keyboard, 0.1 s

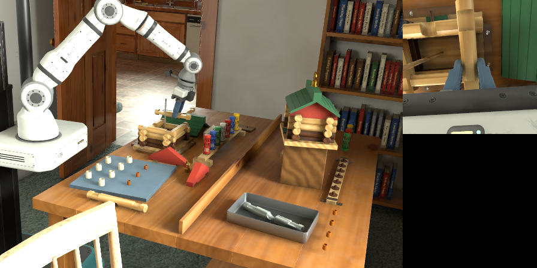R -68 538 1851, -24 97 9, 37 0 93, 24. Base. Camera 654, 2 32 95, 100 -6 0

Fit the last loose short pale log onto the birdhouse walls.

> f4 x24
